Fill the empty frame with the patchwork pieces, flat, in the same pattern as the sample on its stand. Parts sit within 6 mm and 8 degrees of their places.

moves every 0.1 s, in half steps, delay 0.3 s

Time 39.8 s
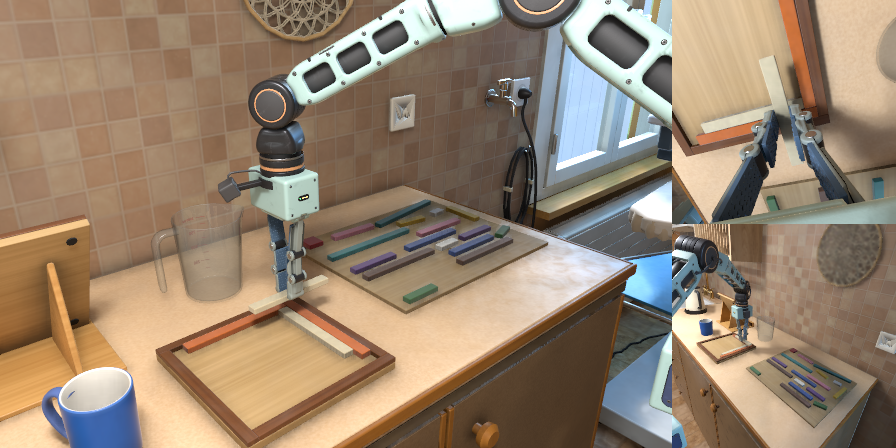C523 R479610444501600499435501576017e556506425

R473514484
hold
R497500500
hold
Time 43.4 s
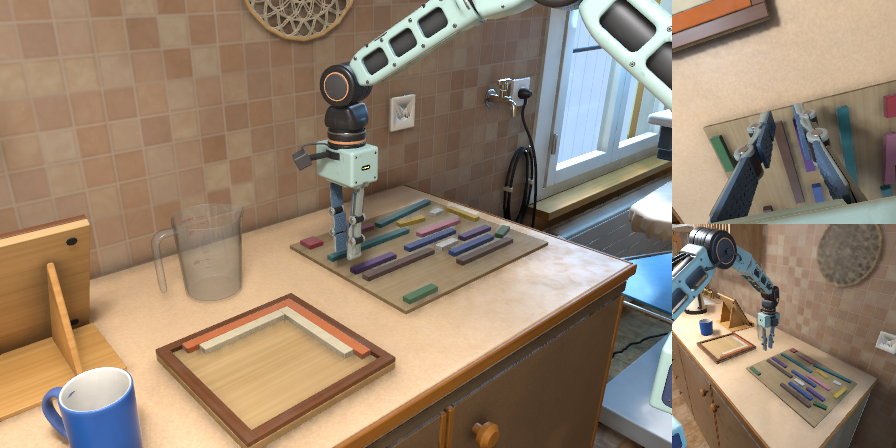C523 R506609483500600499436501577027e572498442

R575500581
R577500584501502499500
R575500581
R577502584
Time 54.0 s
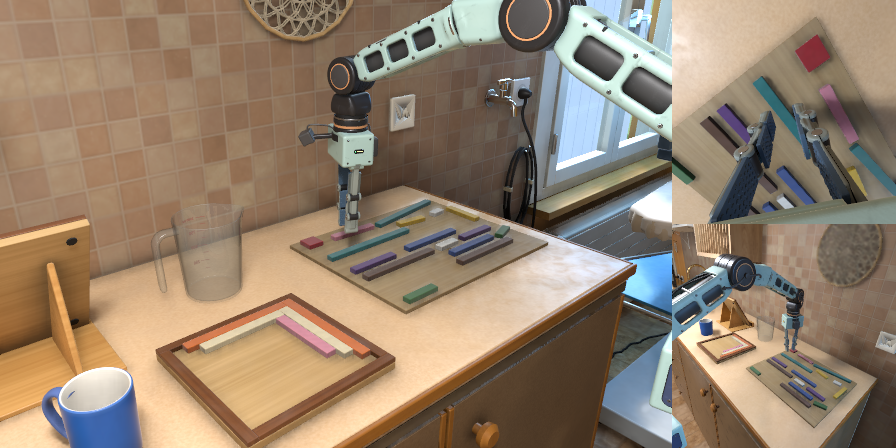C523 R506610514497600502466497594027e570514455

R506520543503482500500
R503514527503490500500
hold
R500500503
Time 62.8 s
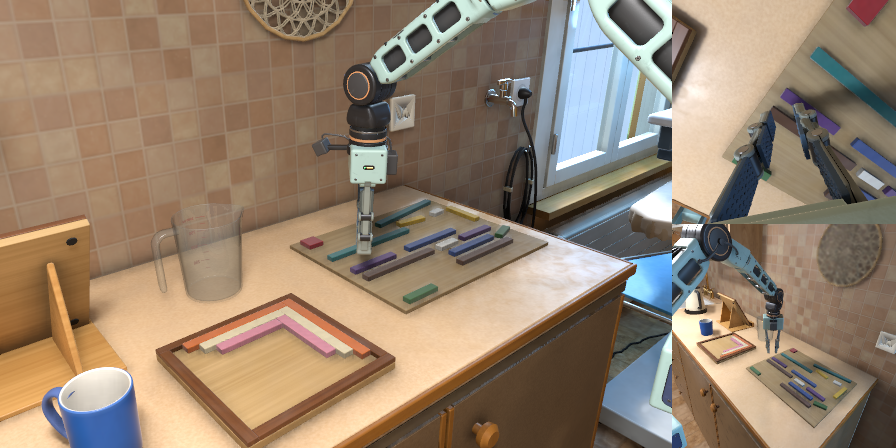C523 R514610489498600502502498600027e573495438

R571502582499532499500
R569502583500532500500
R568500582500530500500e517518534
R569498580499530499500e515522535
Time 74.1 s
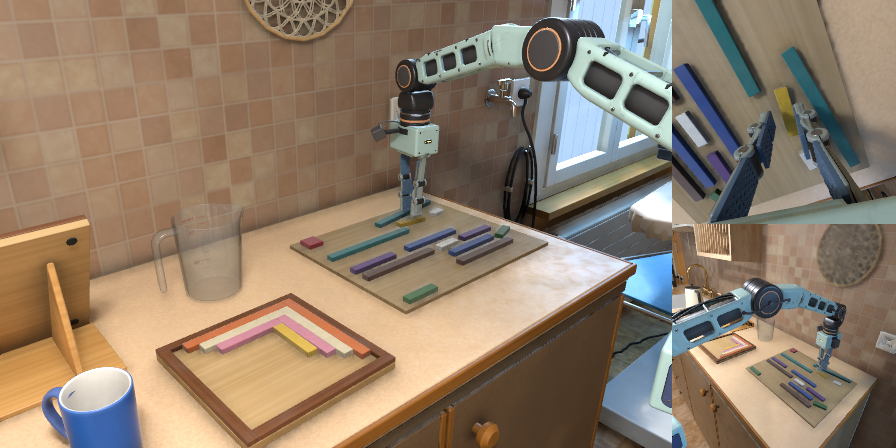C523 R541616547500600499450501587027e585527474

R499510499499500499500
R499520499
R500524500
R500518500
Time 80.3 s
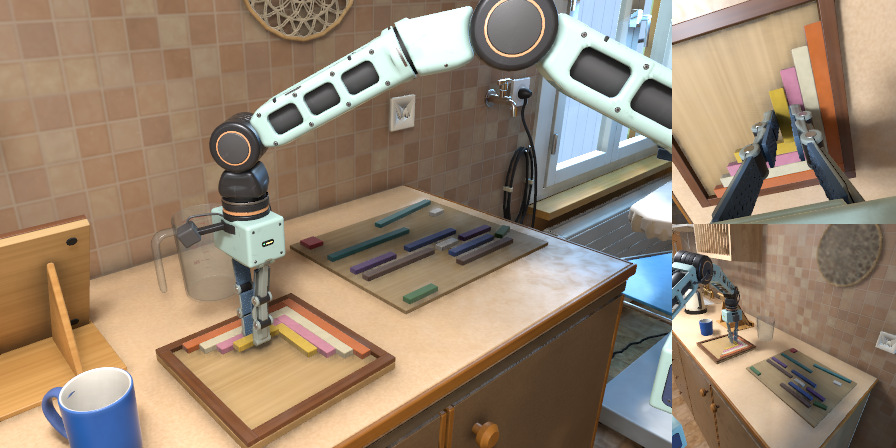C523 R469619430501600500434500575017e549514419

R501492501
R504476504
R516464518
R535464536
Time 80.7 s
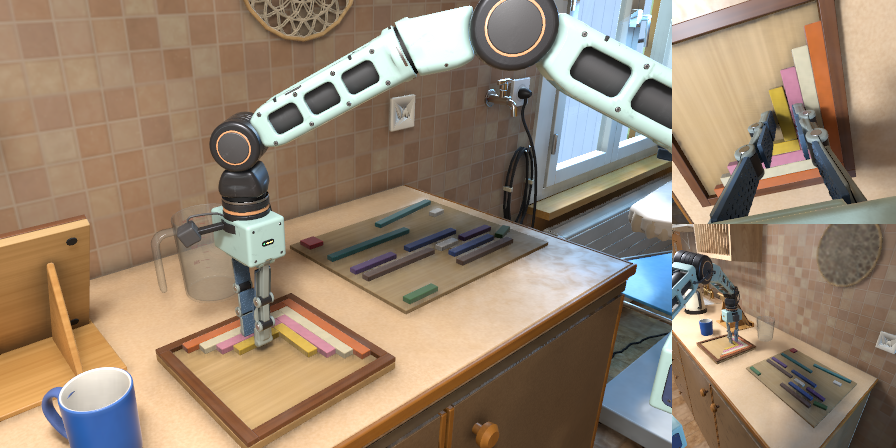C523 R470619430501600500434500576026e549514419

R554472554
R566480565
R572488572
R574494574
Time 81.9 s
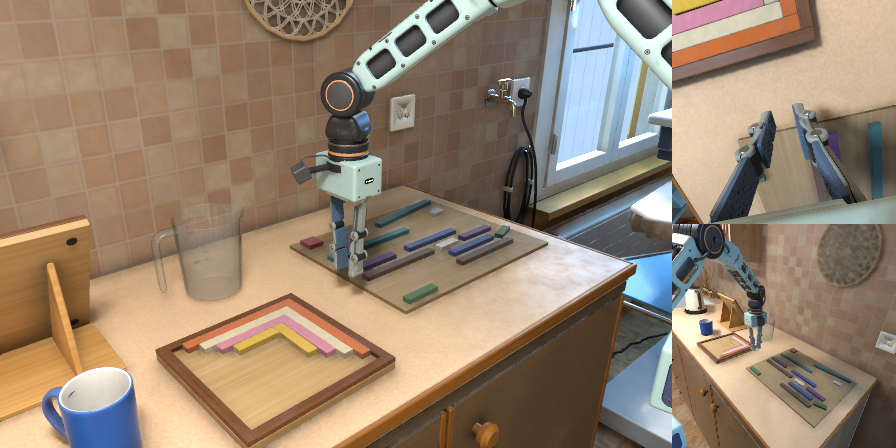C523 R507610467500600500435500576026e572493434

R574500574
R574500574
R572502572
R572502572
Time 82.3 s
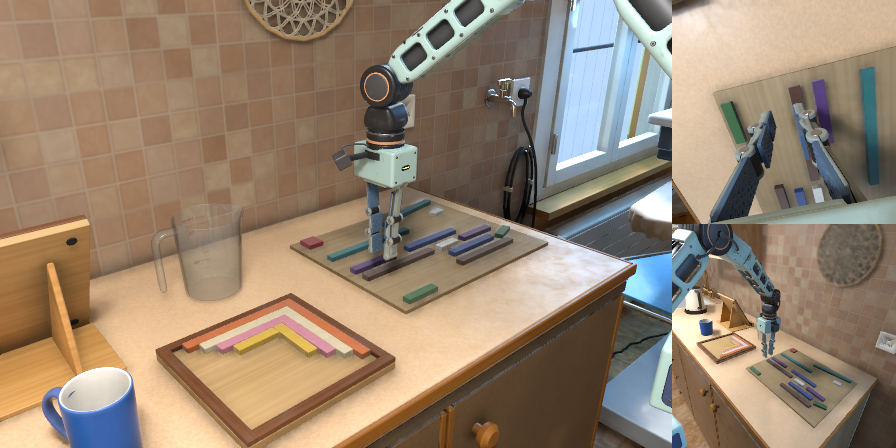C523 R523610483500600499436501576026e581490440

R572506572500502500500
R572512572
R567520569e521514530
R558524558
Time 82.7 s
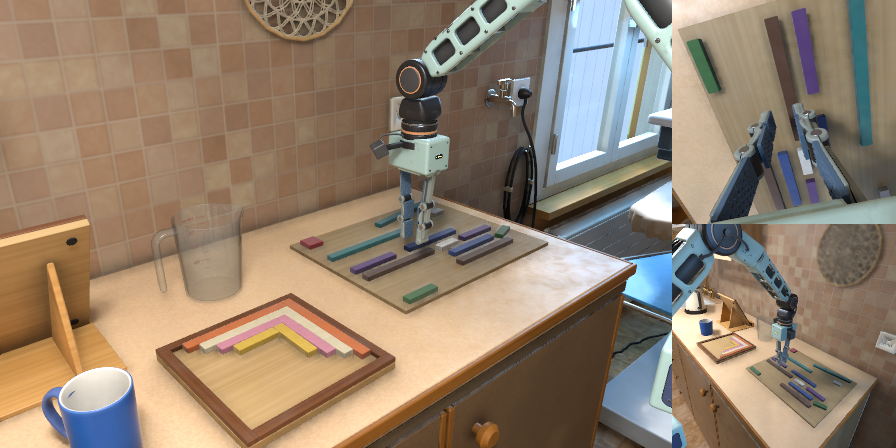C523 R539610499500600499436501577026e589490447

R547524547
R535520536
R520514520
R508506509
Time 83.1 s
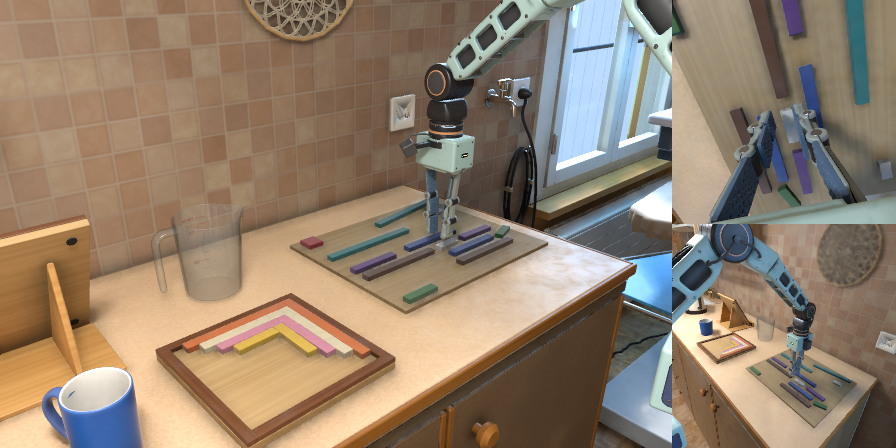C523 R552614513500600499436501577026e594493454

hold
hold
R499510499
R499518499
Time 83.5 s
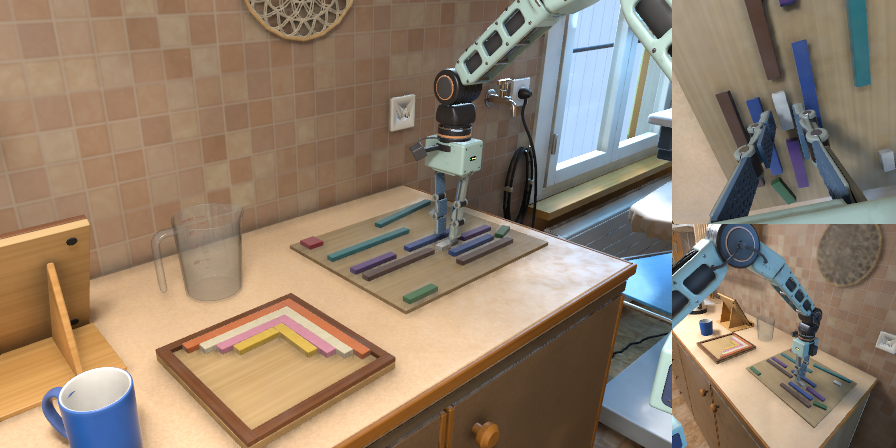C523 R556617516500600499436501577026e596495458

R501522499
R501518499
R500512500
R499508501
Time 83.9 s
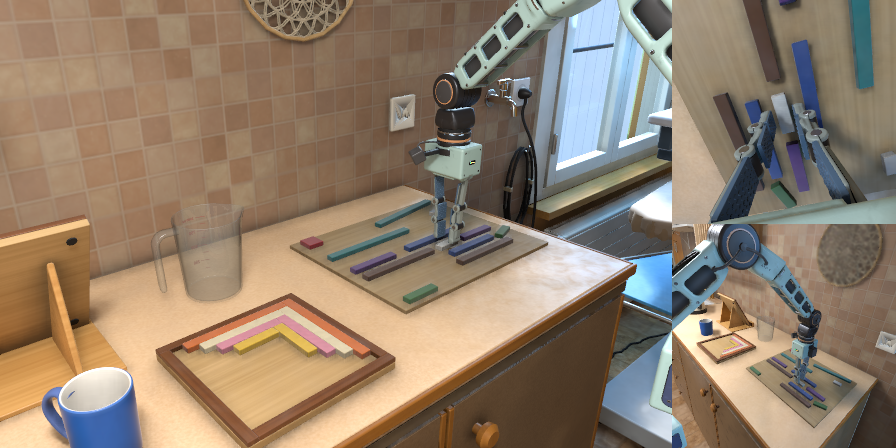C523 R556619516500600499436501577026e595496458

hold
hold
hold
R500500500500500500488
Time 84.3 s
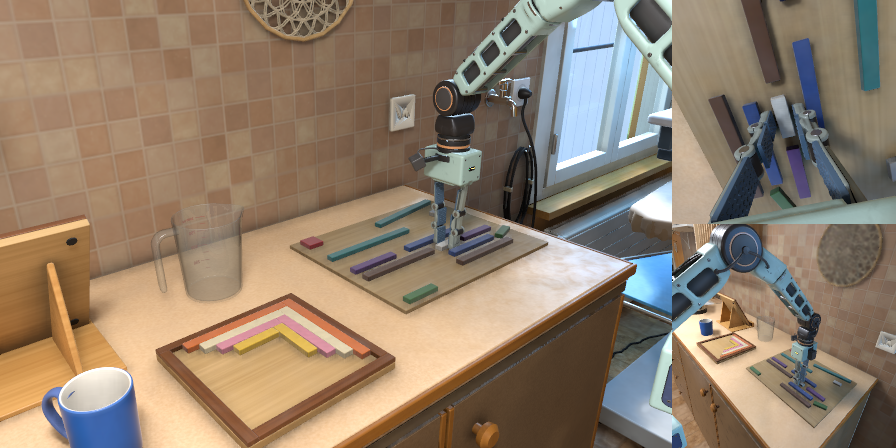C523 R556622516500600499436501577026e595497459

hold
hold
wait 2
R501500499500500500495
R500488497
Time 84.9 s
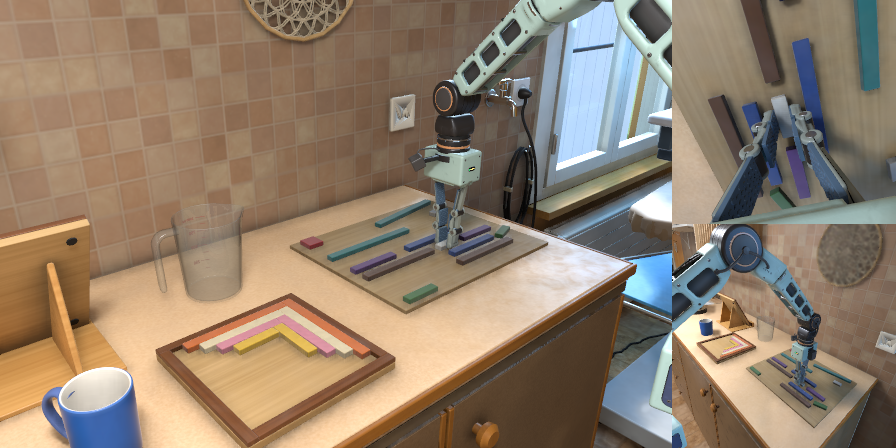C523 R556622516500600499436501577017e595497459

R499470499500502500500
R488456487500508500500
R472450466500516500500
R455454446500526500500
R443466433500532500500
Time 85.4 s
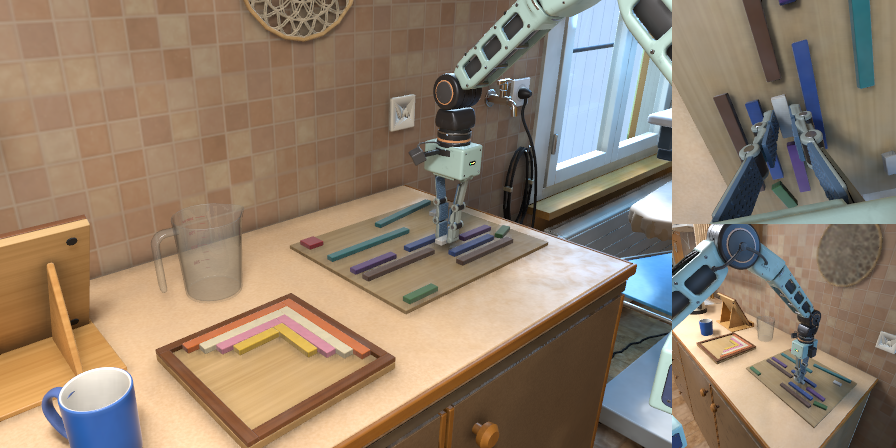C523 R556617516500600499437500578017e595496458

R437482427499536499500
R435492424499538499500
R435498424499538499500
R436500426500536500500
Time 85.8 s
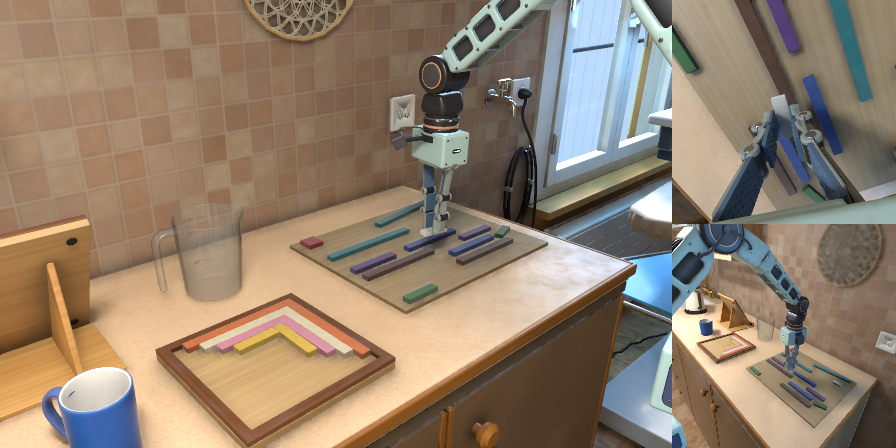C523 R546609504500600500454500589017e592489449

R436500426499536501500
R438500424499538501500
R436500426499538501500
R436500426500538500500
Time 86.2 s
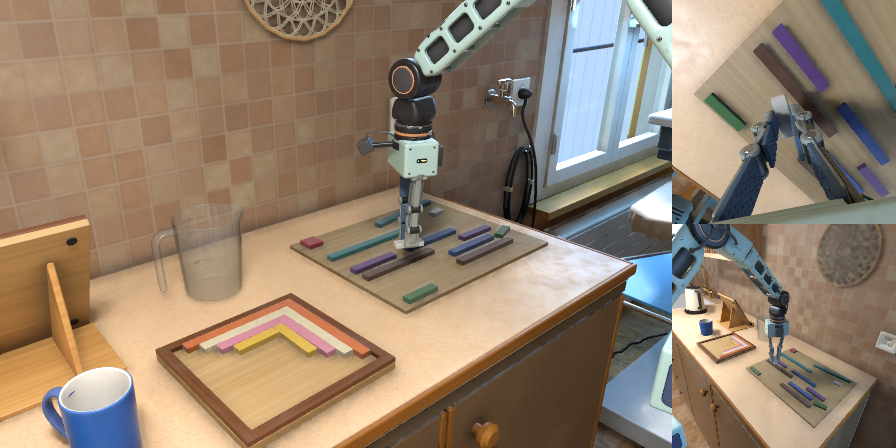C523 R531608487500600500481500598017e585488439

R436500426500536500500
R436500426500536500500
R436500426499538501500
R436500423499538501500
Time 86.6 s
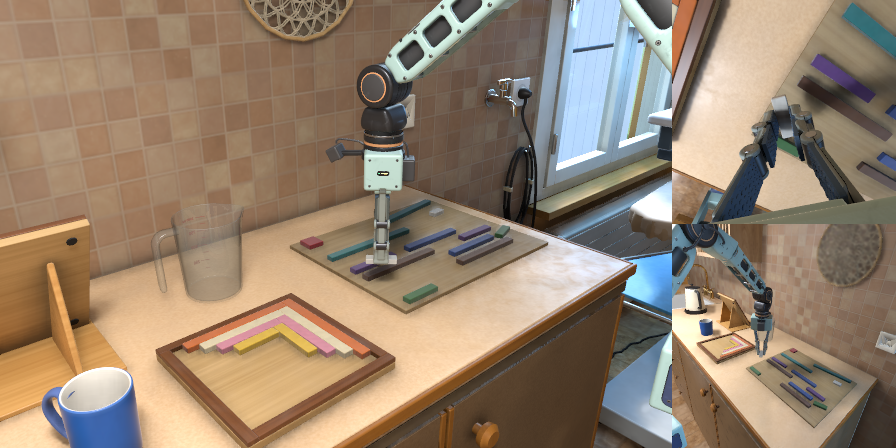C523 R517608471500600500510500599017e577488431

R436500423500538500500
R436502423500538500500
R435506424500538500500e462524451
R436512426500536503500
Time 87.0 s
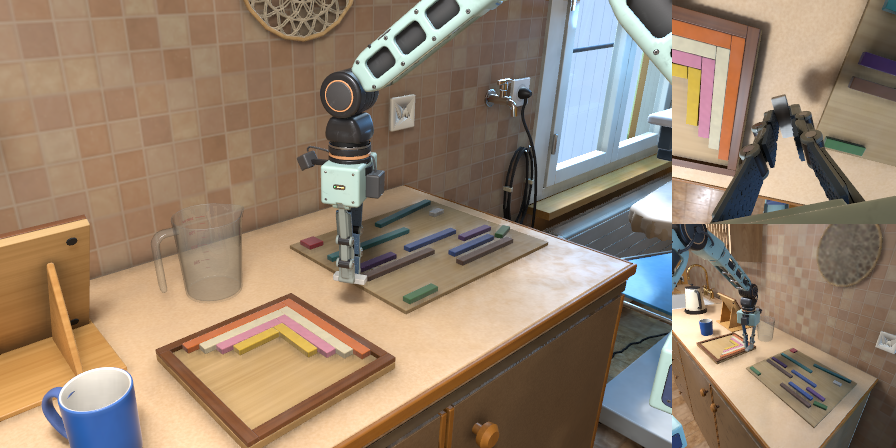C523 R504608454500600500538500593017e570490422

R438520427500536503500
R447524438500532500500
R456524448500526500500
R467520460499518501500
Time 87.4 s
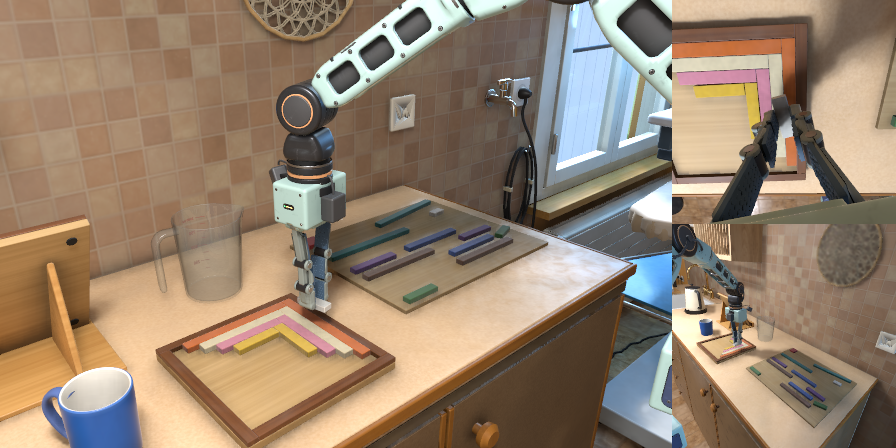C523 R489610438500600500562500578017e562495412

R481512479500510503500
R493506493
hold
hold
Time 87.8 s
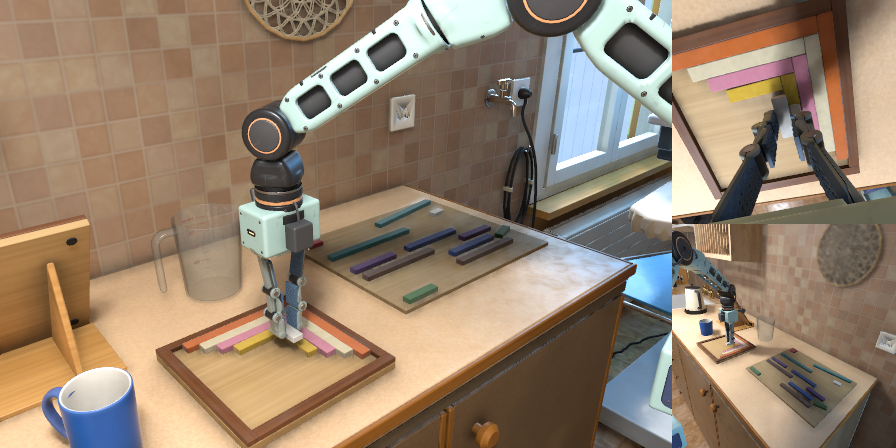C523 R481615428501600500575499566017e555502406

hold
R500508500499502499500
R500516500
R499518501
R500512503
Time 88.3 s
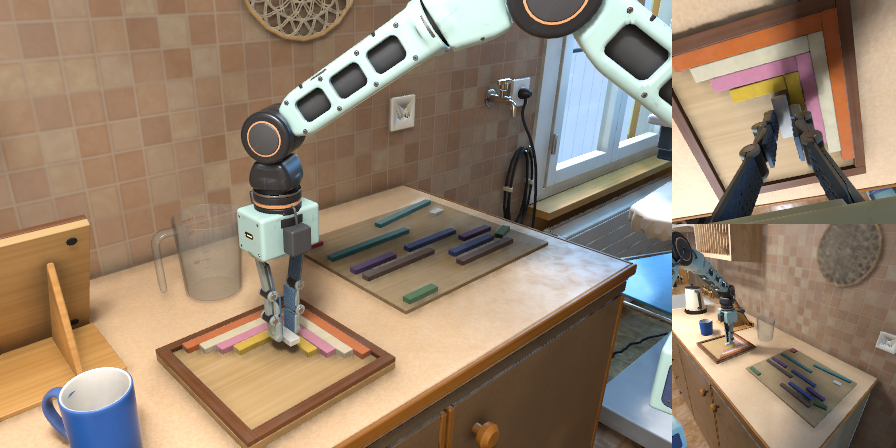C523 R480615427500600500575500566017e554502405

R500506506
R500504508
hold
R500500503
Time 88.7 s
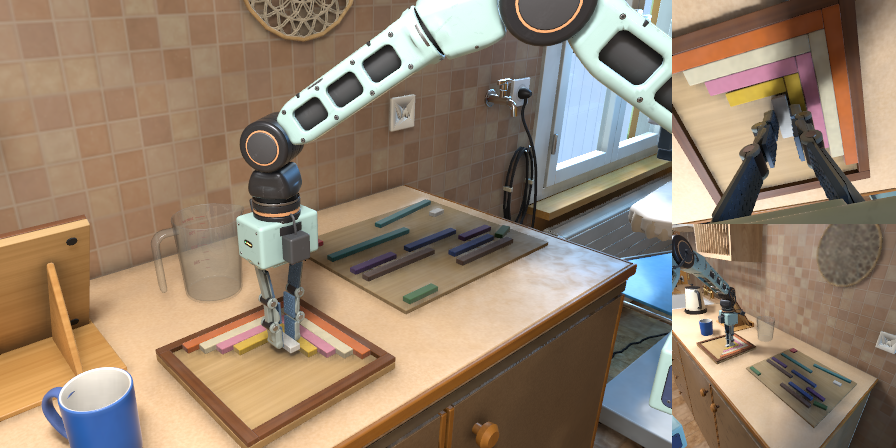C523 R480619428501600500576500565017e553504406

hold
hold
R501500501501500499510
R501500501501500499509
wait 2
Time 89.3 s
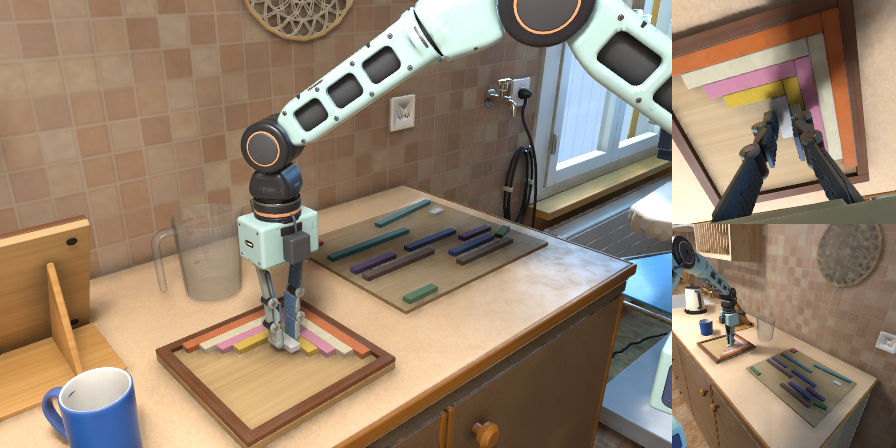C523 R480619428500600500576500565017e553505406

R501492501
R503474506500498500500
R512462522500492500500
R527460545500482500500
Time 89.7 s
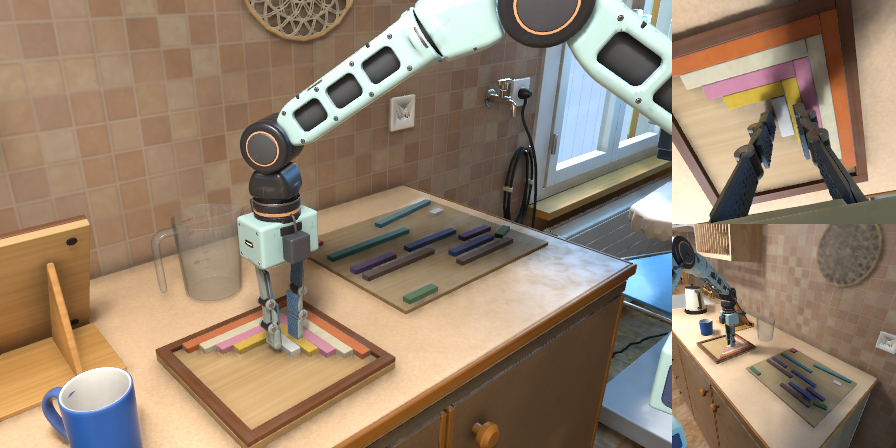C523 R480619429501600500576499565026e553505406

R541470570500476500500
R549482585500470500500
R553490592500466500500
R554496594500466500500
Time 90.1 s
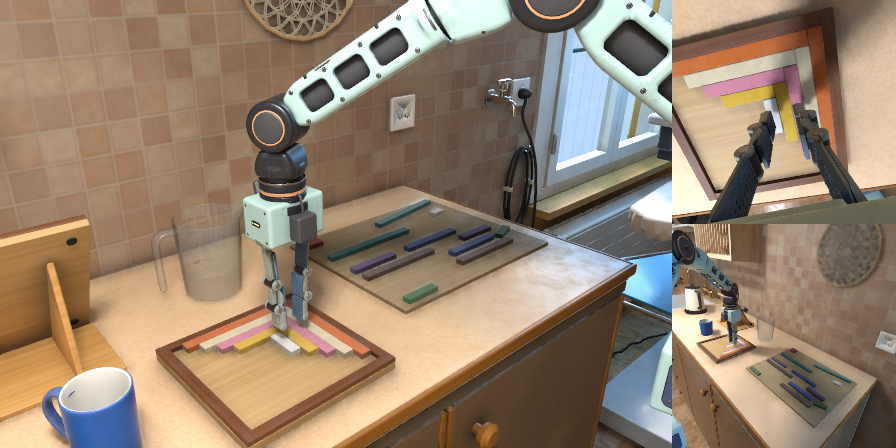C523 R483612434501600500571499570027e556500409

R554498591500468500500
R557502597500466500500
R553500592500466500500
R554500594500466497500
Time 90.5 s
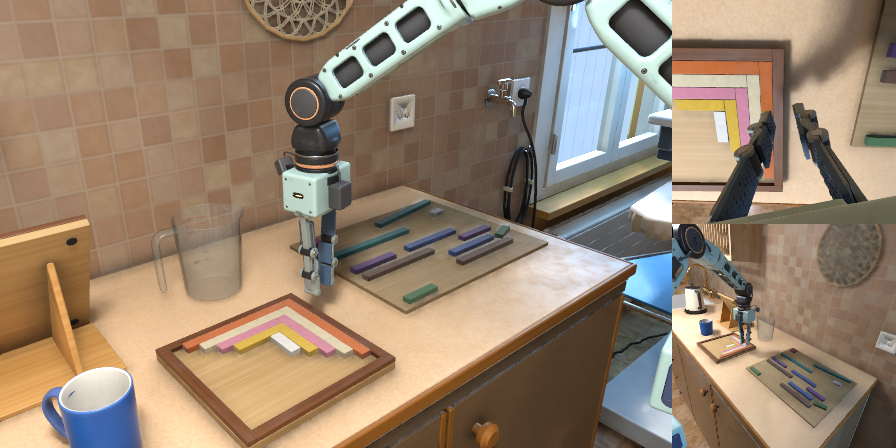C523 R494609453500600500553500585027e563495419

R556500592501466499500
R554500591500468500500
R554500594500466500500
R554500594500466500500
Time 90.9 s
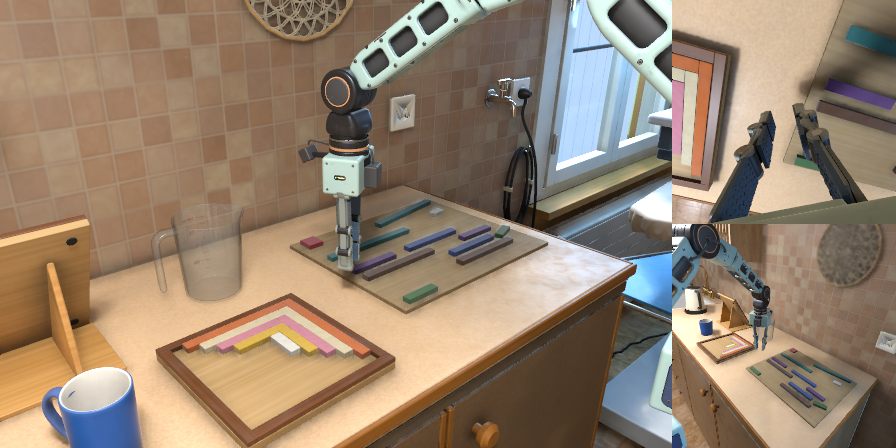C523 R507609474500600500529500596027e569495431

R553500592500468500500
R554500594501466499500
R556500595501466499500
R554500591500466500500
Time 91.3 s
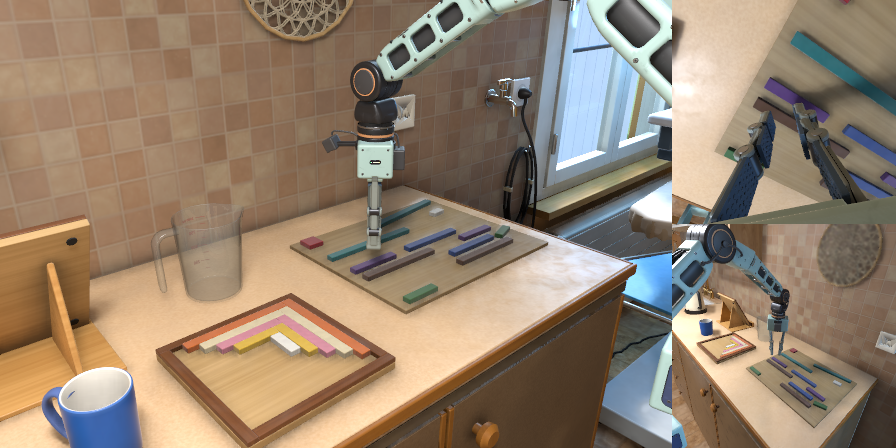C523 R519609494500600499504501600027e576496443

R556500595501466501500
R553502592501468501500
R553500592501466501500
R556500595500466500500
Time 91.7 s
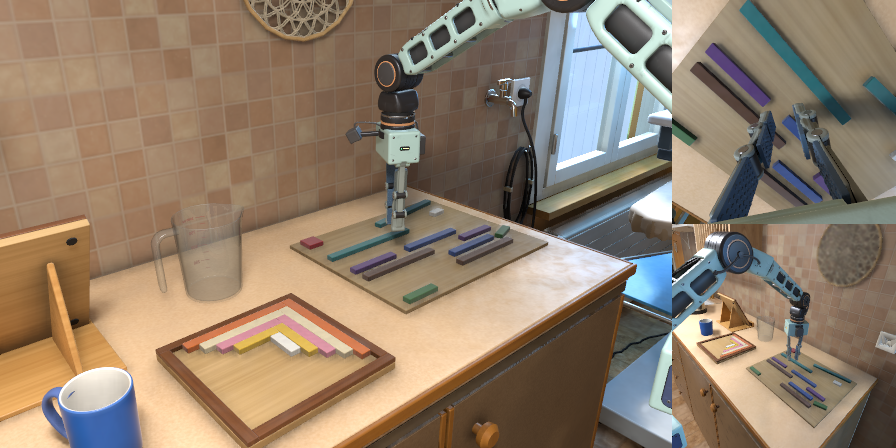C523 R531609514501600499478501598027e582501454

R556506592500466500500
R554514591503466500500
R549520585503470500500
R543524575503474500500
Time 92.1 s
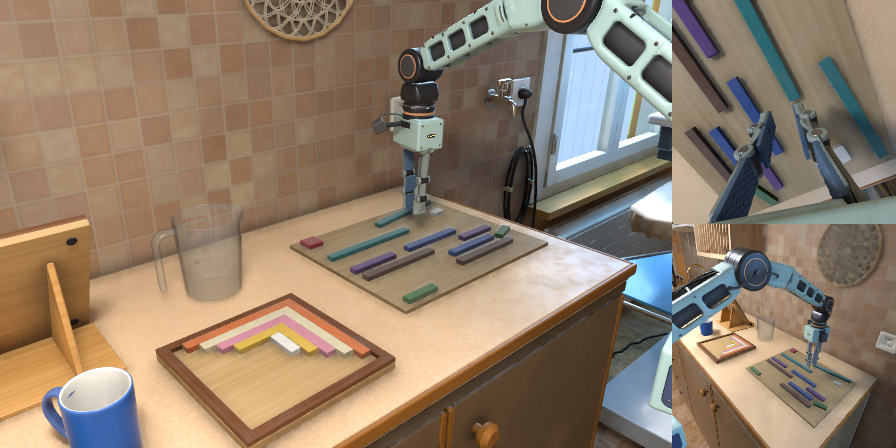C523 R542609534500600499454501589027e588510466

R535526560501478501500
R525522542500484500500
R516514526501490499500
R504506510
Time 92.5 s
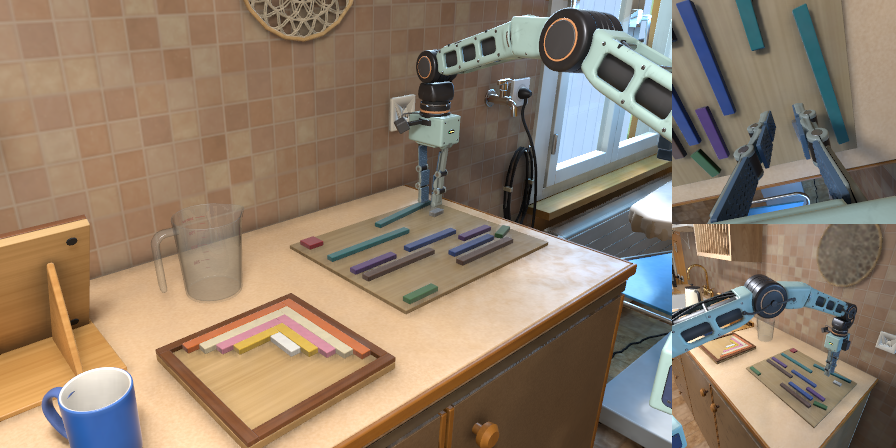C523 R553613553500600499435501576027e593525476

R500500503
hold
hold
hold
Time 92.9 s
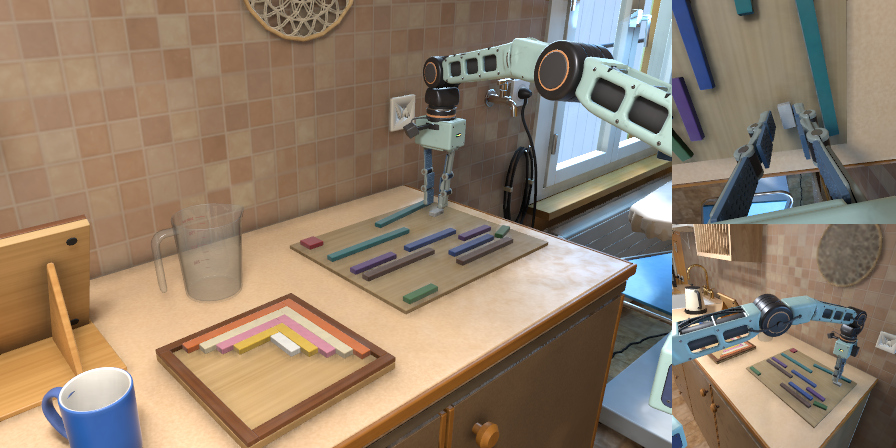C523 R557616559500600499429501570027e593535480

R499510501
R499522501
R499524501
R500518500
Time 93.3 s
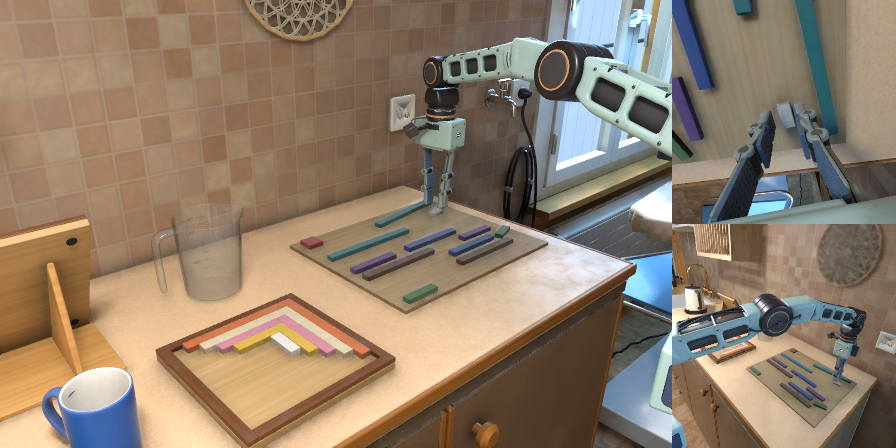C523 R557616559500600499429500570027e593535480

R500510500
R500506500
hold
R500502500
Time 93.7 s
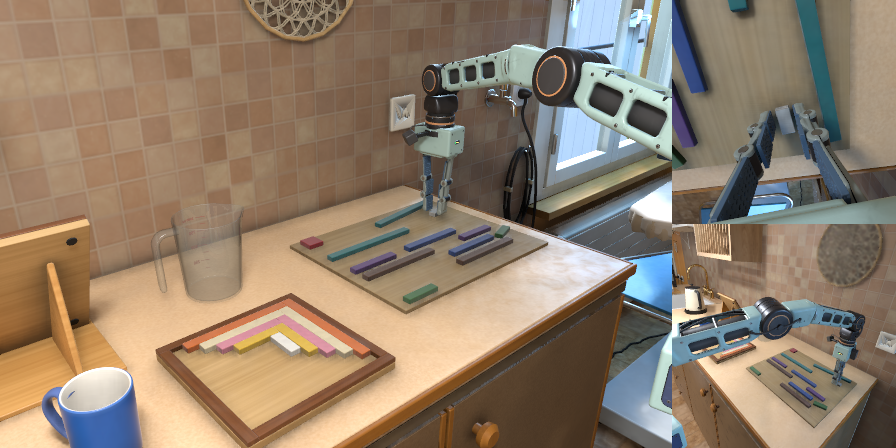C523 R557621559500600499429500570027e593538480

hold
hold
R500500500500502500487
hold
hold
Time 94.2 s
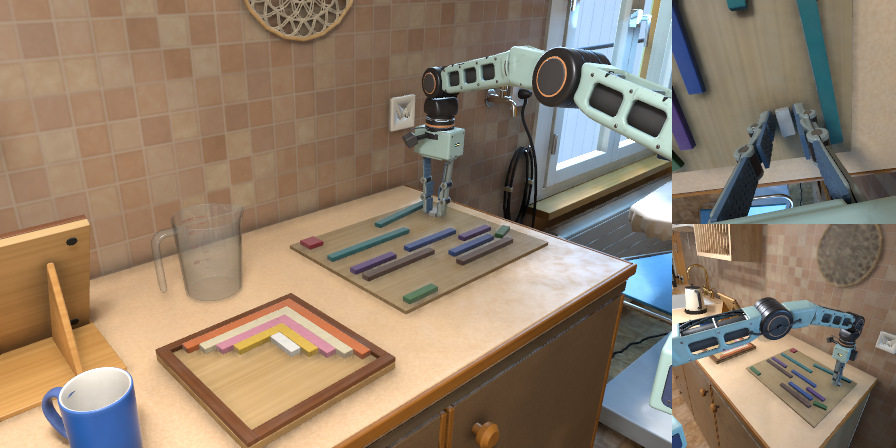C523 R557622559500600500429500570027e593538480

hold
R500496500
R500480500500500500495
R496462496
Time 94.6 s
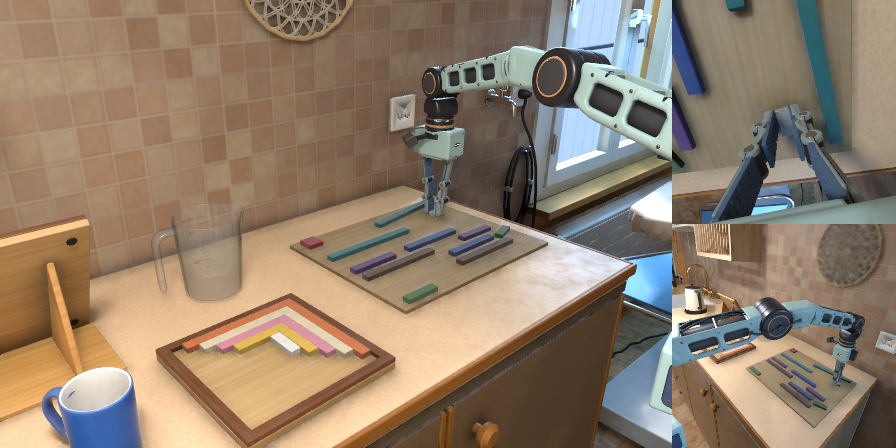C523 R557622559500600500429500571018e593538480

R484452476
R471450453
R457458431
R448472418
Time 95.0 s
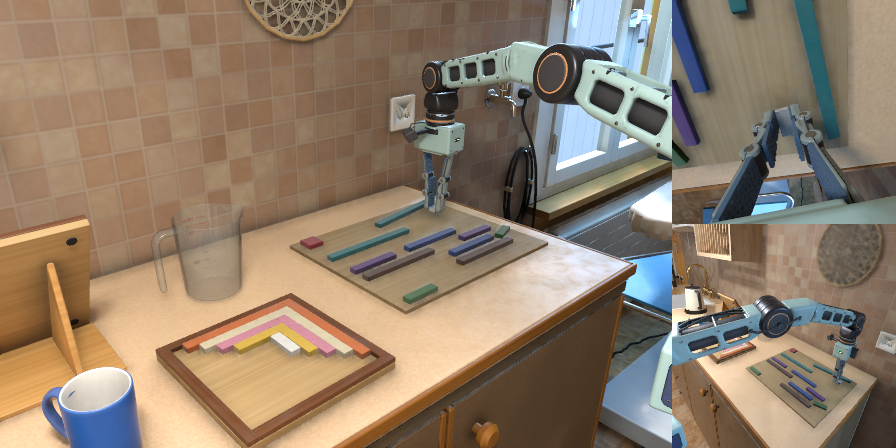C523 R557618559500600500429500571017e593535480

R443486412500502500500e477428451
R443494409e473442455
R443498409497502500500e474454453
R443500409
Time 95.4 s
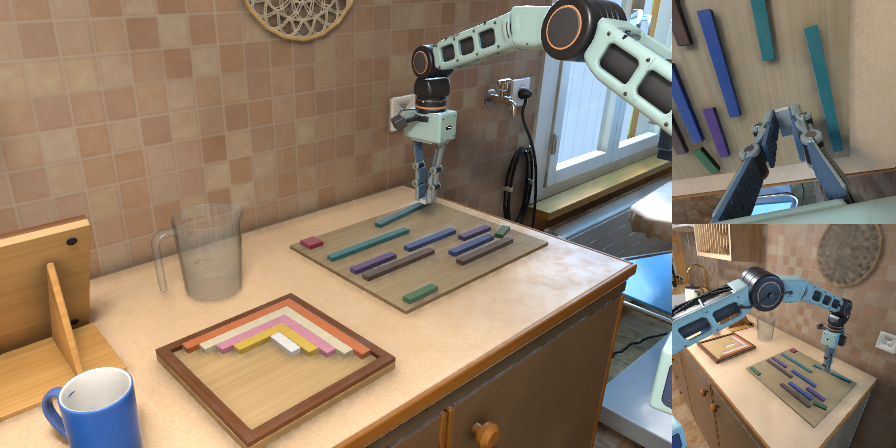C523 R548609545500600500429500571017e591517472

R443500409
R441500410500502500500
R440500409
R443500409
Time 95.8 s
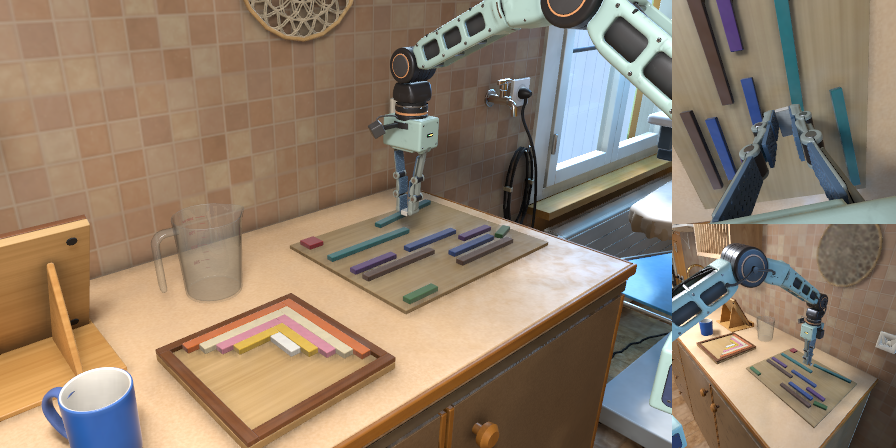C523 R535608525500600500430500572017e586505461

R443500409497502500500
R443500409
R441500410
R441500407500500500500
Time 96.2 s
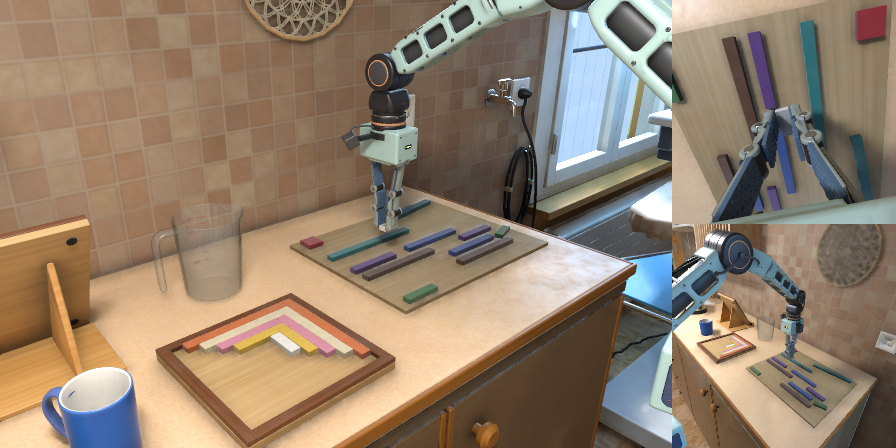C523 R523608506500600500431500572017e580499452

R443500409500502500500
R443500409
R441500410
R441500410
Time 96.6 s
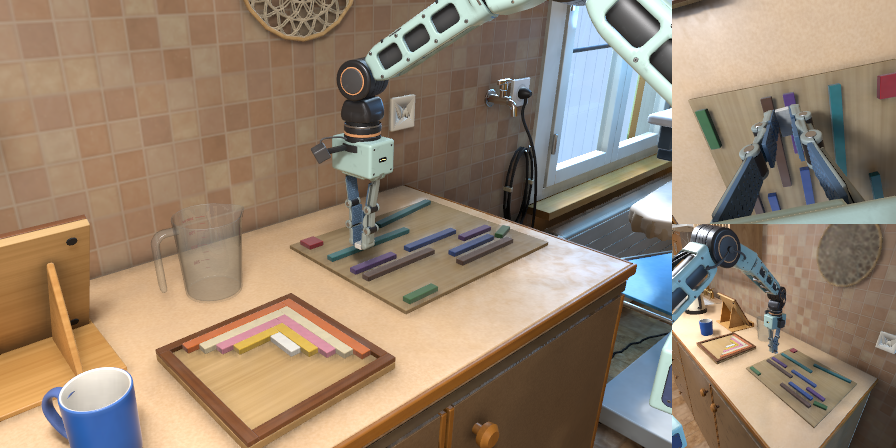C523 R510608486500600500432500573017e575497443

R441500407499502501500
R444500410
R444500410
R444502410
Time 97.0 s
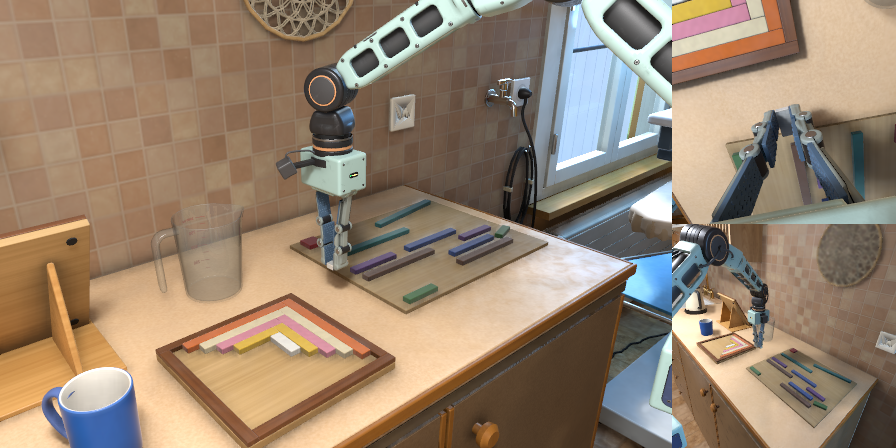C523 R497608466500600500432500574017e568497434

R443508409500502500500
R445516415
R448524421
R457526434
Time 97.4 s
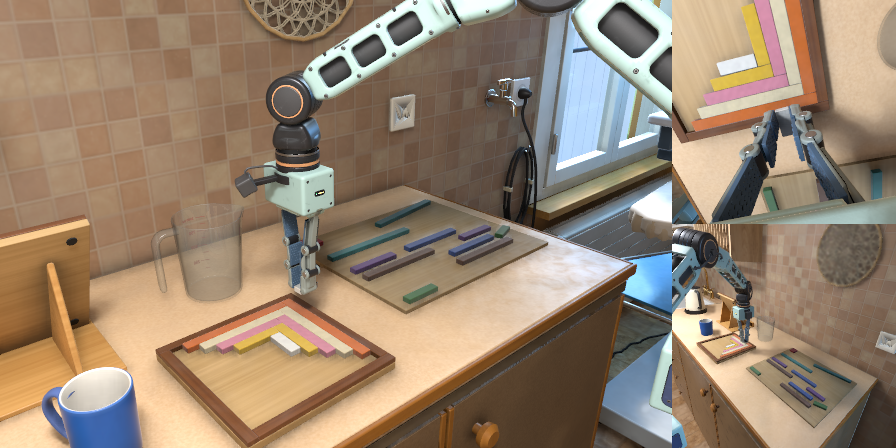C523 R485608446500600500433500574017e561500426

R469522450
R478518466500502503500
R488510484
hold
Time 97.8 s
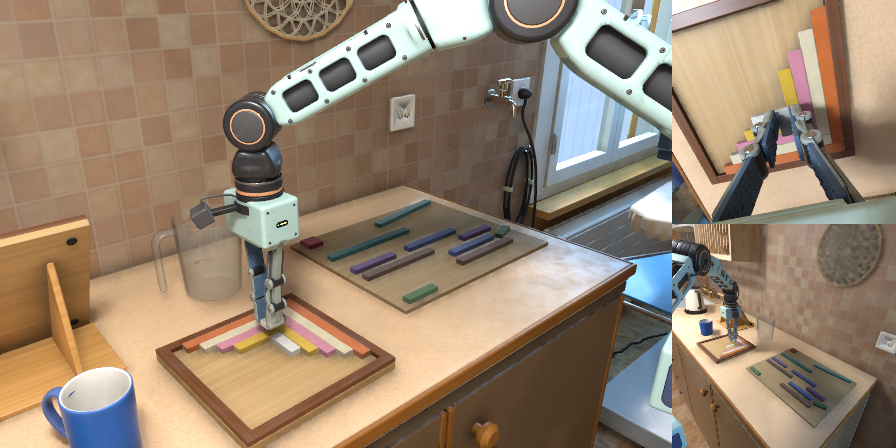C523 R474613429501600500434501575017e553507418

hold
hold
hold
R503508500
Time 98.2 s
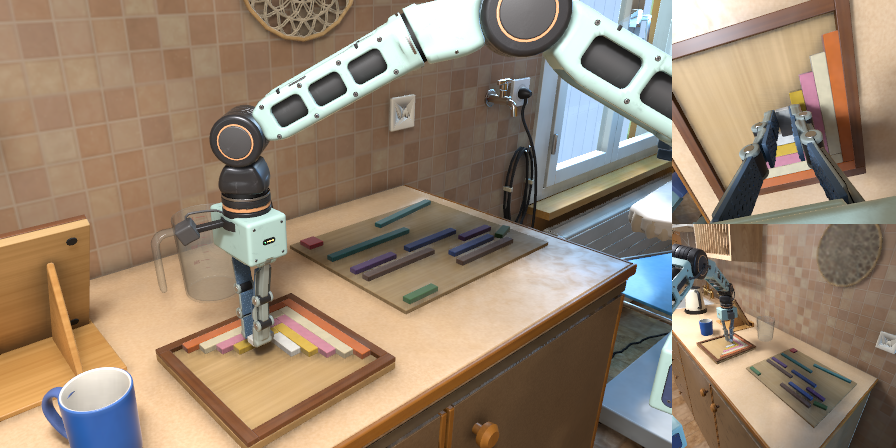C523 R471615425500600500435500576017e551510416

R503516500500500497500
R501518501
R500514503
R501508507
